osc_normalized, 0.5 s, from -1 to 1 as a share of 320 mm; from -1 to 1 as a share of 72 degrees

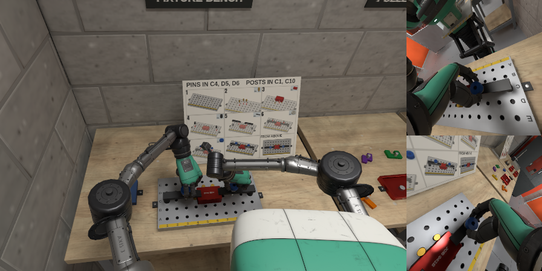R 484 -39 93, 1 0 -100, 32 -95 0, 28, tips 15 24 124, 24 67 125, 6 66 125, -10 43 56, -22 42 51. L 483 141 92, 1 -1 -100, 94 33 0, 28, tips 15 -24 125, 24 -68 125, 6 -68 125, -10 -42 56, -22 -42 51. Base. Camera -23 166 888, 69 -11 -71, -11 -99 4

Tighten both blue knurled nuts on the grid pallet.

[0.004, 0.001, 0.005, -0.009, 0.004, 0.508, 0.31, -0.007, -0.060, 0.013, 0.004, 0.035, 0.007, -0.001, 0.032, 0.006, 0.000, 0.000, 0.000, 0.000, 0.000, 0.000, 0.000, 0.004, -0.003, -0.005, -0.003, 0.509, 0.30, -0.004, 0.061, 0.013, 0.004, -0.028, 0.006, 0.000, -0.024, 0.007, 0.001, 0.003, 0.000, 0.000, 0.000, 0.000, 0.000, 0.000, 0.000]
